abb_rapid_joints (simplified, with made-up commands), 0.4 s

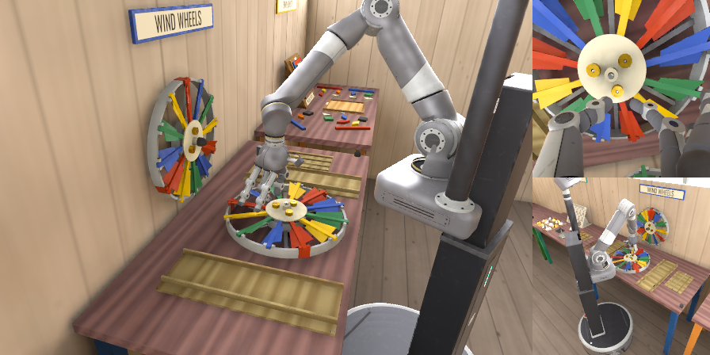R joints 1 35 44 117 -49 50 -47, 446 280 913, 0 0 -100, -16 99 0, 28, tips 0 -27 175, 30 124 157, 0 25 178, -30 125 157. Torso joints 769. Base. Camera -291 1060 1520, 63 -63 -46, -70 -71 2
MoveAbsJ [0.8,34.6,44.1,116.6,-48.9,49.7,-46.6], v10, fine, tool0;
g_MoveTo 28.3;
Set_thumb [0.0,-26.7,175.3];
Set_index [30.3,124.2,156.8];
Set_middle [0.0,24.8,177.7];
Set_ring [-30.3,124.6,156.7];
Set_torso [768.5];
Set_base [0.0,0.0,0.0];

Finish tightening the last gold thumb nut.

MoveAbsJ [1.1,39.9,44.4,114.0,-54.2,50.1,-62.9], v80, fine, tool0;
g_MoveTo 28.5;
Set_thumb [0.0,-26.2,175.3];
Set_index [30.3,124.3,156.7];
Set_middle [0.0,24.4,177.6];
Set_ring [-30.3,124.5,156.8];
